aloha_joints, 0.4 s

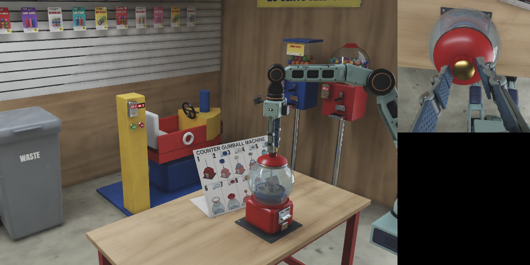R joints -5 25 35 71 -13 89 -162, 481 249 1092, -2 0 -100, 35 -94 -1, 42. Torso joints 263. Base. Camera -413 1361 1604, 73 -60 -31, -64 -77 0
[-0.093, 0.443, 0.617, 1.237, -0.233, 1.550, -2.828, 0.30, 0.263, 0.000, 0.000, 0.000]

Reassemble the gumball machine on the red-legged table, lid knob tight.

[-0.099, 0.440, 0.607, 1.240, -0.228, 1.547, -2.779, 0.17, 0.263, 0.000, 0.000, 0.000]
